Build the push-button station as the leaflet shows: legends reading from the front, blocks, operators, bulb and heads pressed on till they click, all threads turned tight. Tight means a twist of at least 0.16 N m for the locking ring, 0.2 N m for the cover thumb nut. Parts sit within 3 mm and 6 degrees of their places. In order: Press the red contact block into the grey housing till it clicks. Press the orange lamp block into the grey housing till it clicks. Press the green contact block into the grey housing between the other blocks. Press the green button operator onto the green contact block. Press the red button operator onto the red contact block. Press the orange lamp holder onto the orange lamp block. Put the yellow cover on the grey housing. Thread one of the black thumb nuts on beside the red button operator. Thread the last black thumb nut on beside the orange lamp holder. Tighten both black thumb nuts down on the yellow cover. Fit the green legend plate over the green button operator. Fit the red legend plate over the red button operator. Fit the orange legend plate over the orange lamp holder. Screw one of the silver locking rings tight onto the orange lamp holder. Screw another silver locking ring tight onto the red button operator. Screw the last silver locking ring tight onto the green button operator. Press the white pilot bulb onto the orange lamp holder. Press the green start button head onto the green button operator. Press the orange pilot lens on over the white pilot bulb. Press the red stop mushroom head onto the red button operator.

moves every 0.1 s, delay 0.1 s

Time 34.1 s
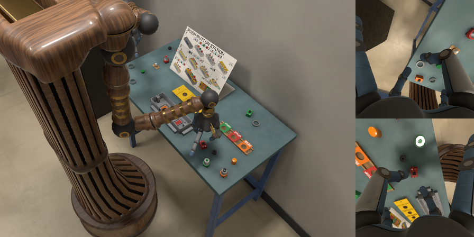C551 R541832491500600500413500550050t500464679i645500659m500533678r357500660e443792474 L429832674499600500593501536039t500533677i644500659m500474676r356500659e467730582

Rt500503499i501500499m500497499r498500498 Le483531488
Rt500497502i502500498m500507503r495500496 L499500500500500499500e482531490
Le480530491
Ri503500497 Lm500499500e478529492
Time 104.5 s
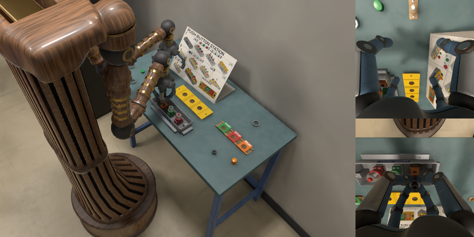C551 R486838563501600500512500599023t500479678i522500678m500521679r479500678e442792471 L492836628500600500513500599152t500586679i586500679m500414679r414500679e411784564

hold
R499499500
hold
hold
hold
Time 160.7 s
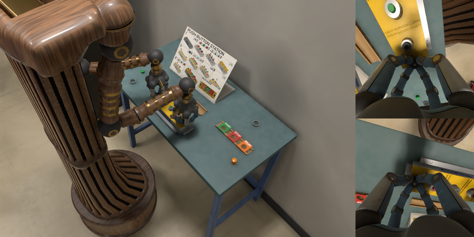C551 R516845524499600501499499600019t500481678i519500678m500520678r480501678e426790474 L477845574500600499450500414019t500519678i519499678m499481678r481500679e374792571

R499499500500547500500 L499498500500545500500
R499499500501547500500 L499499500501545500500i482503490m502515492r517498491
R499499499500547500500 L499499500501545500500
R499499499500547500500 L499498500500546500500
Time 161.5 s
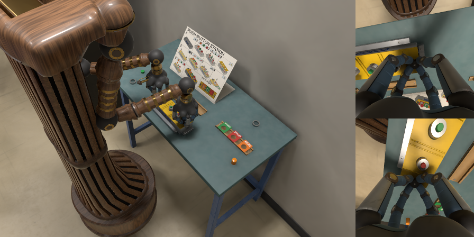C551 R516845524500600501599500512019t500481678i519500678m500520678r480500678e421789483 L477845574499600500407499536019t500519678i519500679m500480678r481499679e375792571

R499499499500547500500 L498499499500545500500
R499499499500547500500 L499499499500545500500
R499499500500547500500 L499499500500545500500
R499499500500547500500e493497517 L499499500500545500500
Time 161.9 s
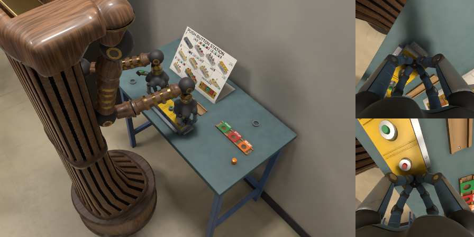C551 R516845524500600501582501442019t500481679i519500678m500519678r480500678e419788488 L477845574499600500452500588019t500519678i519499679m500480678r481499679e375792571

R499499500500545500500 L498499500500543499500
R499499500500542499500e496498510 L498499500500540499500
R498499500499541499500 L498499500500540500500
R498499499500543500500 L499499499501542500500
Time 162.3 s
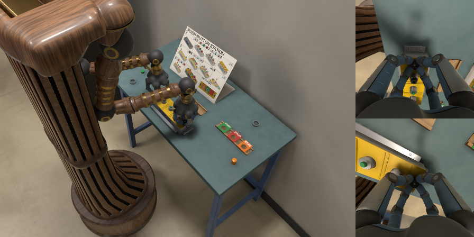C551 R516845524500600501525501403019t500481679i519500678m500520678r480500678e417787494 L477845575500600500516500599019t500519678i519499679m500480678r481499679e374792571

R499499500500546500500 L499499499500544500500
R499499500500547500500 L499499500500545500500
R499499500500547500500 L499499500500545500500i482503489m502515491r517500490
R499499500499548500500 L499499500500539500500
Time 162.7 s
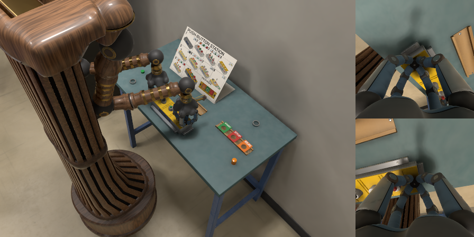C551 R516845524500600500457500410019t500481678i519500678m500520678r480500678e415785502 L477845574500600500574500567019t500519678i519500679m500480678r481499679e374792571

R499499500499550500500e495490533 L499499500500530500500
R499499500500543499500 L499498500500518499500
R499499500500532499500e496486538
R499498500499518500500e499488531 L498499499500501500500
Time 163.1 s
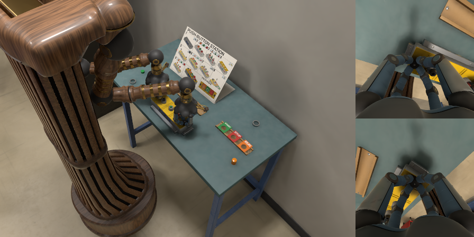C551 R516845524500600500408500461019t500481678i519500678m500520678r480500678e413781515 L477845575500600500597500526019t500519678i519500678m500481678r481500678e374792571

R499499500499506500500
hold
hold
Ri485499492r518501490
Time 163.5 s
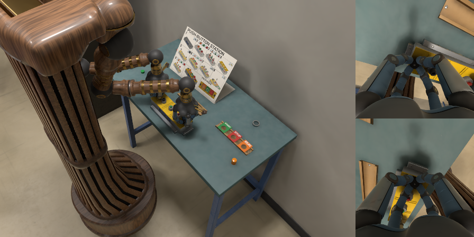C551 R516845524500600499403500477019t500481678i519500678m500520678r480500678e412778523 L477845575500600500597500525019t500519678i519500678m500481678r481500678e374792571

hold
hold
Rt500507496i491500495m500490495r511500494e501499504 L499498500500499500500t500494497i489502495m501509496r510500495
R499498499500499500500t500501499i498500499m500498499r502500499e501497509 Lt500499499i498500499m500502499r502500499
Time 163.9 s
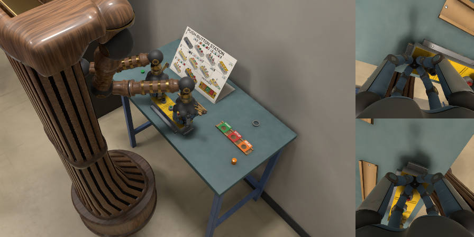C551 R516845524500600499403500476019t500481678i519500678m500520678r480501678e412778523 L477845574500600500597500525019t500519678i519500678m500481678r481500678e374792571

R499497499500497500500t500499500i501500500m500501500r499500500e501497510 L499497500500498500500t500501500i501500500m500499500r499500500
R499495500500496500500t500499500i501500500m500501500r499500500e501497508 L499495500500496500500t500501500i501500500m500499500r499500500
R499493500500491500500t500498500i502500500m500502500r499500500e501497507 L500493499500490500500t500502499i502500499m500498499r499500499
R499492499500483500500t500498499i502500499m500502499r498500499e500498504 L500492499500483500500t500502499i502500499m500498499r498500499
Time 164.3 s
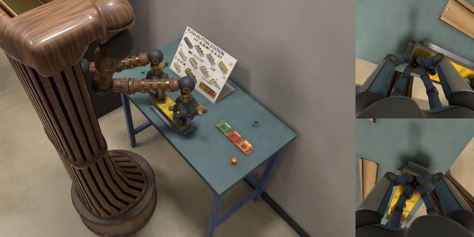C551 R516844524500600500404500471023t500479679i521500678m499522679r478500679e412777527 L477843575500600500595500531023t500521679i521500679m500479678r479500679e374792571

R499495499500469500500t500494500i506500500m500506500r495500500e500507486 L499495499500470500500t500506500i506500500m500494500r494500500
R499498500501457500500m500505500r495500500 L499498499500459500500m500495501
R499499499501453500500i505500501 L499499499500455500500t500504501r495500501
R499500498500452500500t500498500r498500500 L499499499500453500500
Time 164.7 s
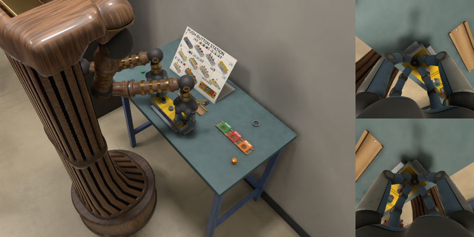C551 R516842524500600500432500427033t500474679i526500678m499526678r474500679e412779521 L477842574500600500568500574033t500526678i526500679m500474678r474500679e374792571

R499500499500452500500 L499500500500453500500m500499500
R500500500501452500500 L500500500500454500500
R499499500501452500500m501501500 L500499500500454501500
R499499499500452500500 L499499500500453501500
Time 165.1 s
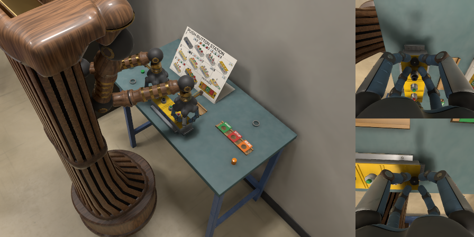C551 R516842524501600500501500400035t500472679i527500678m499527678r473500679e414784505 L477842574500600500502500600035t500527679i527500679m500473678r473500679e375792571

R499500499500452500500e508506480 L499499500500453500500
R499500499500452501500 L499500499500454500500
R499499499500452501500 L499499499500454500500
R500499499501452500500 L499499500500453500500
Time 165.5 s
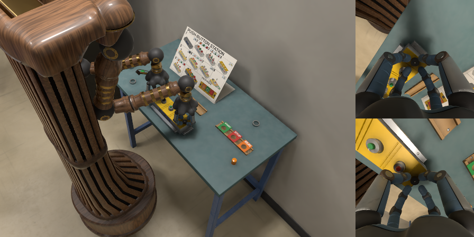C551 R516842524500600500569500428036t500472679i527500678m500528678r473500679e417787495 L477842574499600500435499576035t500527679i527500679m500473678r473500679e375792571

R499499500501452500500 L499499500500453500500
R499499500500452500500 L499500500500454500500
R499499500500452500500e507502489 L499500500500454500500
R499500500500452500500 L499499500500454500500
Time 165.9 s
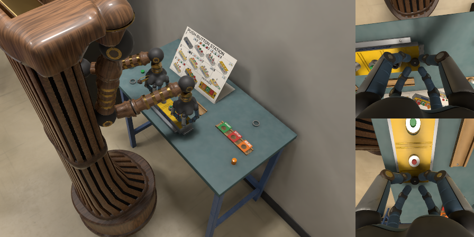C551 R516842524500600501600500494036t500472679i527500678m500528678r473500679e420788487 L477842574499600500401499513035t500527679i527500679m500473678r473500679e375792571

R499500499500452500500 L499499500500453499500
R499499499500452500500 L499499499500453499500
R499499500500452500500 L499499499500454500500
R499499500500452500500 L499500500500454500500
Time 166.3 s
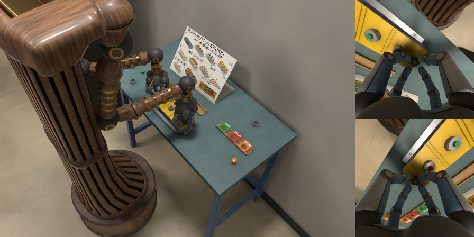C551 R516842524500600501577500564036t500472679i527500678m500528678r473500679e422789482 L477842574500600500417500444035t500527679i527500679m500473678r473500679e375792571

R499499499500452500500 L499500501500453500500
R499499500500452500500 L498499500500453500500
R499500500500452500500e504500494 L499499500500454500500
R499500499500452500500 L499500500500454499500
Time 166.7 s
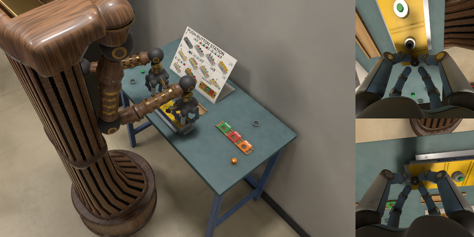C551 R516842524499600500512500599036t500472679i527500678m500528678r473500679e425790477 L477842574499600500475500403035t500527679i527500679m500473678r473500679e375792571

R499499500500452499500 L499500500500454499500
R498499500501452499500 L498499499500454500500
R498499500500452500500 L498499499500453500500
R499499499500452500500 L499500500500453500500
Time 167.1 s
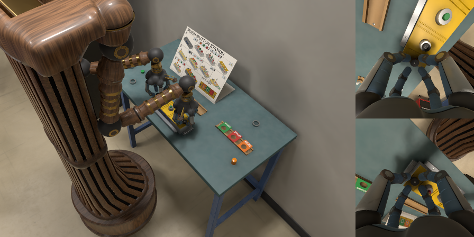C551 R516842524499600500441499581036t500472679i527500678m500528678r473500679e427789473 L477842574500600500545500411035t500527679i527500679m500473678r473500679e375792571

R499499500500452500500 L499502500500454500500
R499500500500452499500 L499504500500456500500
R499501500500452499500e503501494 L498505500500464499500
R499503500500453500500 L498504500500474499500
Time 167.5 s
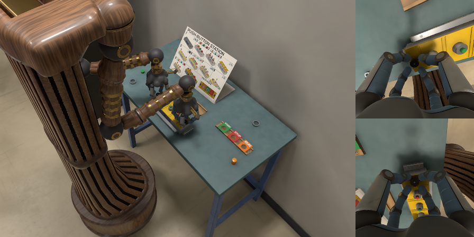C551 R516842524500600500402500519036t500472679i527500678m500528678r473500679e430790469 L477843575500600500592500460035t500527679i527500679m500473678r473500679e375792571

R498504499500460500500 L499502500500485500500
R499504499501469500500
R499503500501482500500
R499501500500494500500
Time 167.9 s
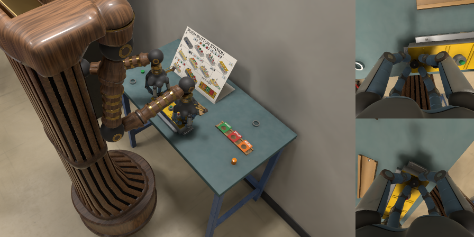C551 R516844524500600500407500464036t500472679i527500678m500528678r473500679e431790466 L477844575500600500598500479035t500527679i527500679m500473678r473500679e374792571

L498500500
R498499500500500499500
hold
Rt500501500i499500500m500499500r502500500 Lt500498500i498500500r502500500
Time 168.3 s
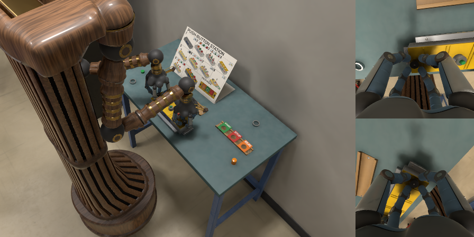C551 R516845524500600500408500461036t500472679i527500678m500528678r473500679e431790466 L477844575500600500598500478035t500527679i527500679m500473678r473500679e374792571

R499500500500501500500t500505500i496500500m500496500r505500500 L499499499t500495500i495500500m500504501r506500500
L499498499500501500500t500495500i495500500
R499499500500502500500t500505500i496500500m500496500r505500500 L499498500500502500500t500495500i494500500r506500500
R498499500500503500500t500505500i496500500m500495500r505500500 L499499500500503500500t500495500i494500500m500506500r506500500
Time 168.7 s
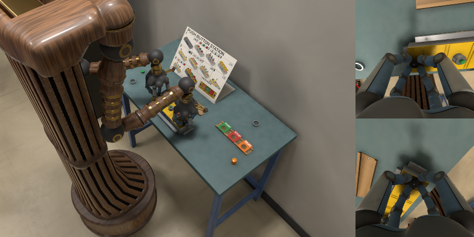C551 R516845524500600500407500462029t500477679i524500679m500525679r476500679e431790466 L477844574500600500597500477028t500523679i523500679m500476679r477500679e374792571

R498499500500508500500t500505500i496500500r501500499 L499500500500508500500t500495500i494500500m500506500r506500500
R499499500500515500500t500505500i495500500m500495500r500500499 L499500500500515499500t500497500i499500499m500503499r501500499
R499500500500528500500t500499499i495500500m500495500 L498500500500527499500t500496497i492501495m500507495r508500495
R499500499500540500500t500499499i495500500m499500500 L498500500500539500500t500492494i485501491m501514491r515499491
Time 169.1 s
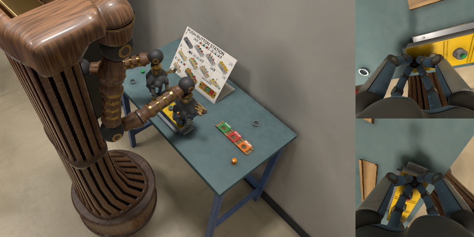C551 R516845524500600500402500480021t500480680i520500679m501521679r477501679e431790467 L477844574501600500592499460022t500520680i522499680m499478680r479500680e374792571

R499500500500545500500t500505497i496500497m499495497r505499498 L499500500500545500500t500488492i480501489m501519489r520499488
R499500500500546500500t500511496i491500494m499489494r511499495 L499499500500547500500i481501490m502517491
R499500500500546500500t500514494i484500490m500482490r518499491 L499499500500547500500r519498490
R499499500500546500500t500513494m500482490r518499491 L499499500500546500500t500490495
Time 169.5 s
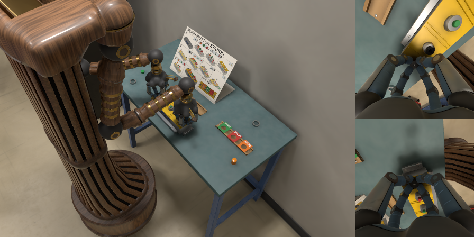C551 R516845524500600500412500548020t500481679i518500678m500520679r478501678e429790470 L477844574500600500544500410019t500518678i519499678m499479678r481501679e374792571

R499499500500546500500i484500491 L499499500500546500500i483502491r518497490
R499499500500546500500m499482490e496500513 L499499500500546500500r519497489
R499499500500546501500 L499499500500546500500
R499499500500547501500r516499491 L499499500500546500500
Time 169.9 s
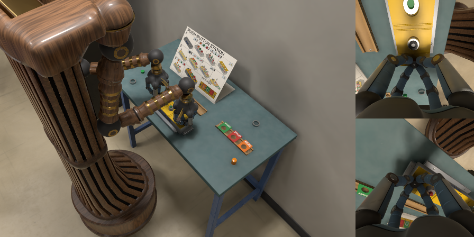C551 R516845524499600500465499594019t500482679i518500678m501520679r479501678e426790474 L477844574500600500475500403019t500518678i520499679m499479678r481501679e374792571

R500499500499547500500 L499499500500546500500i482503490m503516491
R500499500499546500500 L499499499500546500500
R500499500500546500500 L500499499500546500500
R500499500500546500500 L500499500500546500500
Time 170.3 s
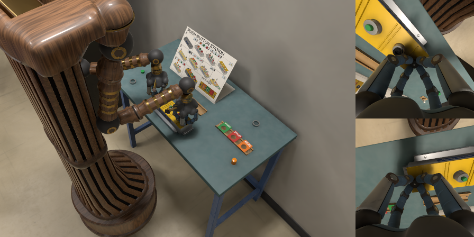C551 R516845524499600500536500593019t500482679i518500678m501520679r479501678e424790478 L477844574500600500417500444019t500518678i520500679m499479678r481501679e375792571

R499499500500546500500e494499512 L499499500500546500500t500489494m504516491r519496489
R499499500500546500500 L499499500500546500500
R499499499500546500500t500513493r516500491 L499499500500546500500
R499499499500546500500 L499499499500546500500
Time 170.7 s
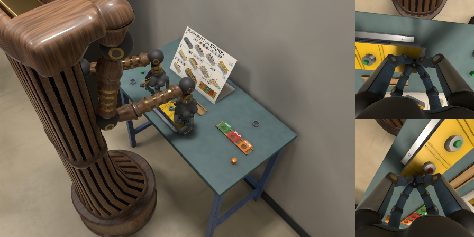C551 R516845524499600501589501546019t500482679i518500678m501520679r479501678e422789482 L477844575500600500401500512019t500518678i520500679m500479678r481500679e375792571

R499499499500546500500 L499499499500547500500
R499499499500546500500 L499499499500547500500
R499499499500546500500e493497516 L499499499500546500500
R499499499500546500500 L499499499500546500500
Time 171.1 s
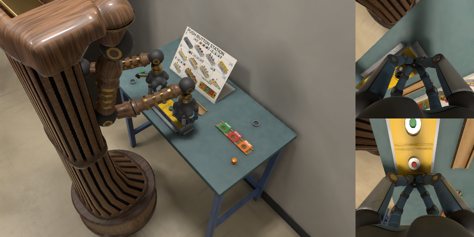C551 R516845524499600501597501477019t500482679i518500678m501520679r479501678e420789487 L477844575499600500434500575019t500518678i520500679m500479678r481500679e375792571

R499499499499546500500 L498499499500545500500
R499499499499540500500 L498499499500539500500
R499499499500531499500i485501492m500482490 L499499499500532499500
R499499499500527499500 L499499500500527499500
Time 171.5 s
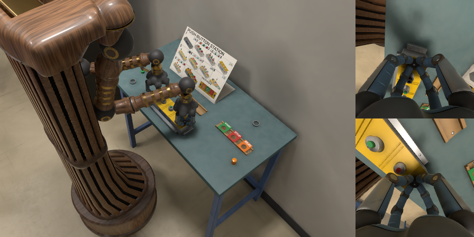C551 R516845524500600501563501423019t500482679i518500678m501520679r479501678e417787494 L477844574499600500492500600019t500518678i520500679m500479678r481500679e375792571

R498499499500527500500 L499499500500527500500
R499499499500533500500e496497517 L499499500500533500500
R499499500500541500500 L499499500500541500500
R498499500499545500500t501514492m499482490 L499499500500545500500
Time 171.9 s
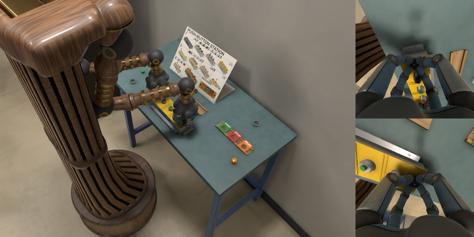C551 R516845524500600501519501402019t500482679i518500678m501520679r479501678e415786500 L477844574500600500540500592019t500518678i520500679m500479678r481500679e375792571

R498499500499546500500 L498499500500546500500
R498499500500547500500e495490531 L498499500500544499500
R498499500500550500500 L498499500500536499500
R498499500499552500500 L499499500500526500500
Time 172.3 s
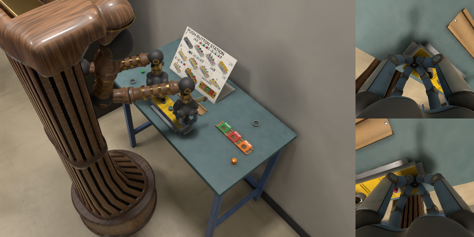C551 R516845524500600500449500414018t500482679i518500678m501520679r479502678e413783511 L477844574500600500589500546019t500518678i520500679m500479678r481500679e374792571

R498499500499553500500 L499499500500513500500
R498499500500550500500
R499499500500539499500
R499499501499527499500 L499499499500500500500
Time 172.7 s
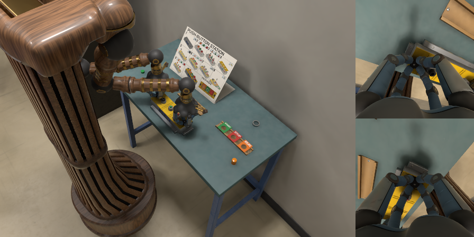C551 R516845524500600500403500475018t500482678i518501678m501520679r479502678e413776529 L477844575500600500595500530019t500518678i520500679m500479678r481500679e374792571

R499499501499513500500
R498499500500503500500t501514493i485501492m498483491r515500492
R498499500t501514493
Rt501514493
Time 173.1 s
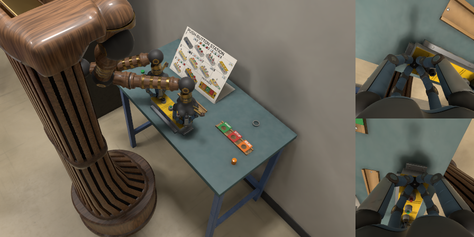C551 R516845524500600500400500493018t500482679i518501678m501520679r479502678e413772536 L477844575500600500595500530019t500518678i520500679m500479678r481500679e374792571

Rt501509495i490501495m499488494r510500495 Lt500493496i488502494m501511495r512498494
R498499500500499500500t500502499i498500499m500497499r502500499 L499498499500499500500t500498499i497500499m500503499r503500499
R498499500500498500500t500499500i501500500m500501500r499500500 Lt500501500i501500500m500499500r499500500
R498497500500497500500t500499500i501500500m500501500r499500500 L499497499500498500500t500501500i501500500m500499500r499500500
R499496500500495500500t500498499i502500499m500502499r498500499 L499495499500495500500t500502499i501500499m500498499r498499499
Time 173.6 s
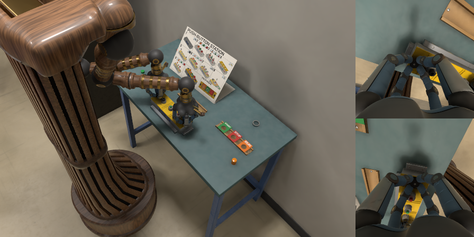C551 R516845524500600499400500491022t500480679i520500679m501522679r478502679e413772536 L477844574500600500595500532023t500520679i522500680m500478679r480500679e374792571

R499494500500489500500t500498499i502500499m500502499r498500499 L499493500500489500500t500502499i502500499m500498499r498500499
R499493500501480500500t500492499i507500499m500507499r493499500 L499493500500481500500t500506500i505500499m500494500r493500500
R499495499501469500500t500493500i507500500m499505500r495499501 L499496499500468500500t500506501m500496501
R499499498500460500500 L499498499500458500500
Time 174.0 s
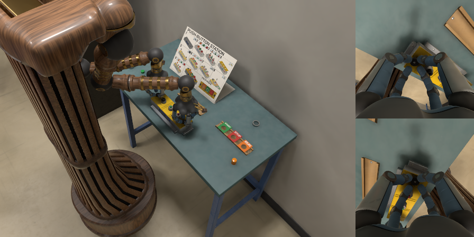C551 R516842524500600500406500467031t500475678i524500678m501526678r474501678e412774531 L477842574500600500585500553030t500524678i525500678m500474678r476500678e375792571

R500500499500457500500r499499501 L499499500500454500500m500499500
R500500499500457500500 L500499500500453500500t500501500
R499499499501457500500 L500500500500454500500
R499499499501457501500 L499500500500454500500
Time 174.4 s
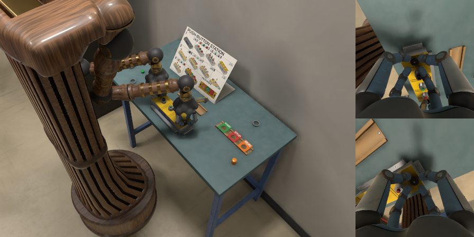C551 R516842524501600499446500416036t500472679i528500678m501527678r472500679e412781515 L477841574500600500529500596035t500527679i528500679m500473679r473500679e375792571

R499500499500457501500 L499499499500454500500
R499500499500457500500 L499499499500454500500
R499499500501457500500e506506480 L499500499500454500500
R499499500501457500500 L499500500500454501500
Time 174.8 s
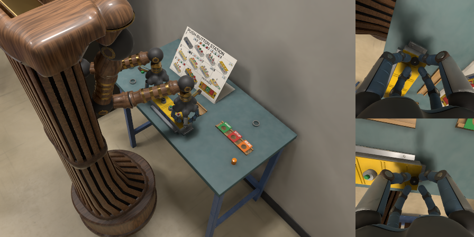C551 R516842524501600500511500401036t500472679i528500678m501527678r472500679e414785503 L477842574500600500459500591035t500528679i528500679m500473678r472500679e375792571

R500500499500457500500 L499499500500454501500
R499501499500457500500 L500499500500454500500
R499503500500457500500 L500499500500454499500
R499504500500460500500 L499499500500454500500
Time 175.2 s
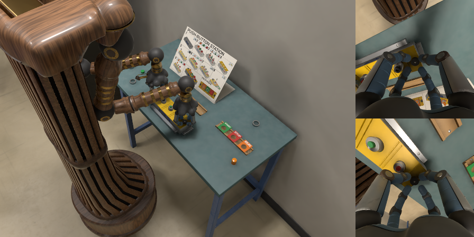C551 R516843524501600501571500429036t500472679i528500678m501527678r472500679e417787494 L477842574499600500409499541035t500528679i528500679m500473678r472500679e375792571

R499504499500469500500 L498500500500454500500
R499503500500477500500 L499500500500454500500
R499501500500488500500 L499499499500454500500
L499499499500454500500
